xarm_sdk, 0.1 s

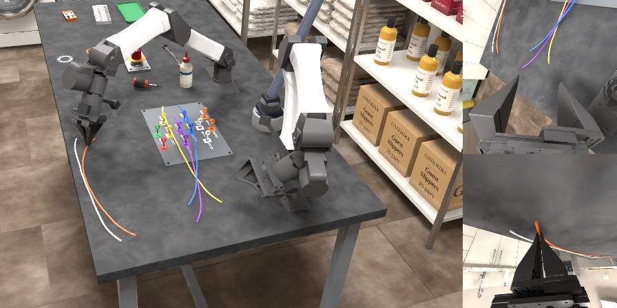R 546 2 14, 33 37 -87, -83 55 -9, 3. L 199 367 113, 58 -31 -75, -81 -32 -49, 75. Camera 593 1332 940, -27 -76 -59, -95 30 6
right.set_servo_cartesian([546.4, 2.4, 14.0, -174.0, 29.2, -120.3])
right.set_gripper_position(35)
left.set_servo_cartesian([199.1, 367.1, 112.6, -146.8, -25.6, -84.3])
left.set_gripper_position(850)

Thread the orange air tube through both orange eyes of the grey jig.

right.set_servo_cartesian([533.0, -7.3, 15.1, -174.3, 27.7, -118.0])
right.set_gripper_position(27)
left.set_servo_cartesian([199.2, 367.2, 112.6, -146.8, -25.6, -84.3])
